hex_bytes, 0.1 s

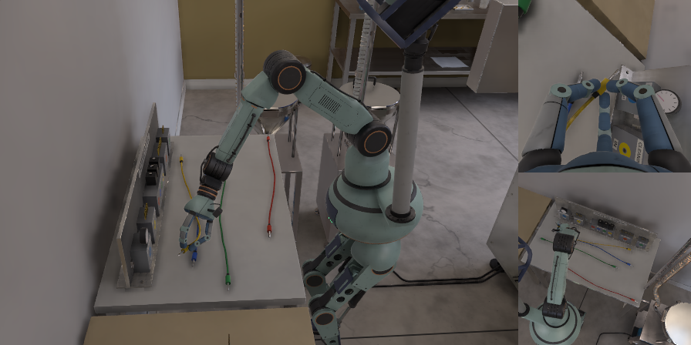R -193 940 989, -34 64 -69, -92 -36 11, 12, tips 0 -16 146, 10 6 144, -13 7 146. Base. Camera 1856, 1 57 82, 100 -2 0

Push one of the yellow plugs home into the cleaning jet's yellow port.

7AF81D7B777E79F893F11800800800800800800800800800800800800
